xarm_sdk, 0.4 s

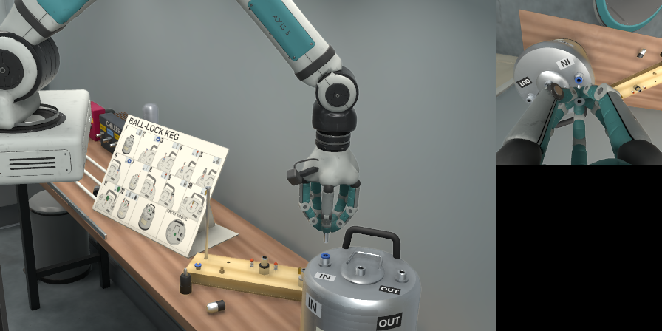R 592 -128 319, 0 0 -100, 34 94 0, 6, tips 0 -10 145, 10 -3 145, 7 9 145, -6 9 145, -10 -3 146. Base. Camera 252 -1190 859, 17 92 -36, 99 -17 2
arm.set_servo_cartesian([592.0, -128.3, 319.4, 179.9, 0.0, 160.2])
arm.set_gripper_position(30)
arm.move_thumb(0.0, -9.9, 145.2)
arm.move_index(10.0, -3.3, 144.9)
arm.move_middle(6.8, 9.3, 145.4)
arm.move_ring(-6.5, 8.8, 145.3)
arm.move_little(-10.5, -2.8, 145.6)
base.move(0.0, 0.0, 0.0)

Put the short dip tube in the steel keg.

arm.set_servo_cartesian([592.5, -127.9, 293.8, 179.9, 0.0, 160.2])
arm.set_gripper_position(0)
arm.move_thumb(0.0, -6.4, 144.1)
arm.move_index(6.6, -1.1, 142.7)
arm.move_middle(5.6, 7.9, 144.5)
arm.move_ring(-2.7, 3.7, 141.7)
arm.move_little(-9.1, -2.7, 145.0)
